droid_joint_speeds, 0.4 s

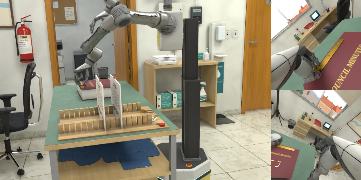R joints 102 32 -61 96 -111 99 -98, 557 76 1283, 0 0 -100, 100 0 0, 104, tips 9 -10 133, 25 112 135, 7 113 135, -11 113 131. L joints 83 68 -108 92 -125 30 -112, 658 341 948, 1 1 -100, -100 2 0, 19, tips 15 -32 134, 27 -66 135, 6 -67 136, -11 -46 60. Torso joints 830. Base. Camera 211 2231 1333, 5 -97 -23, -100 -4 -3

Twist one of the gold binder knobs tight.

[0.00, 0.00, 0.00, 0.00, 0.00, 0.00, 0.00, 0.00, 0.000, 0.000, 0.000, 0.000, 0.000, 0.000, 0.000, 0.000, 0.000, 0.000, 0.000, 0.000, 0.00, 0.00, 0.00, 0.00, 0.00, 0.00, 0.00, 0.69, -0.003, 0.012, 0.000, -0.002, -0.022, 0.001, 0.000, -0.024, -0.001, 0.000, 0.002, 0.012, 0.000, 0.000, 0.000, 0.000]
